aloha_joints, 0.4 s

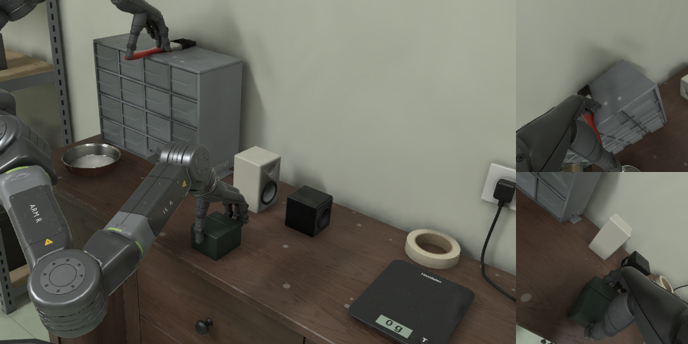R joints -43 62 65 130 73 -71 15, 346 -455 49, 0 0 -100, 100 0 0, 81, tips 15 -2 125, 20 95 126, 4 94 125, -13 94 122, -28 93 108. L joints 132 0 -80 75 83 -98 74, 495 -97 326, 0 0 -100, -100 0 0, 96, tips 15 12 123, 21 -106 124, 4 -106 125, -13 -107 122, -28 -104 102. Torso joints 177. Camera -362 -1068 664, 72 52 -46, 61 -79 6
[2.313, 0.000, -1.398, 1.303, 1.453, -1.717, 1.290, 1.00, 0.015, 0.012, 0.123, 0.021, -0.106, 0.124, 0.004, -0.106, 0.125, -0.013, -0.107, 0.122, -0.028, -0.104, 0.102, -0.752, 1.087, 1.137, 2.266, 1.281, -1.244, 0.256, 0.85, 0.015, -0.002, 0.125, 0.020, 0.095, 0.126, 0.004, 0.094, 0.125, -0.013, 0.094, 0.122, -0.028, 0.093, 0.108, 0.177]

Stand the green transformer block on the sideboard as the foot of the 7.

[2.313, 0.001, -1.398, 1.304, 1.453, -1.717, 1.290, 1.00, 0.015, 0.012, 0.123, 0.021, -0.106, 0.124, 0.004, -0.106, 0.125, -0.013, -0.107, 0.122, -0.028, -0.104, 0.102, -0.672, 1.164, 1.311, 2.248, 1.428, -1.449, 0.280, 1.00, 0.015, -0.012, 0.123, 0.020, 0.105, 0.125, 0.004, 0.105, 0.125, -0.013, 0.106, 0.122, -0.028, 0.104, 0.103, 0.177]
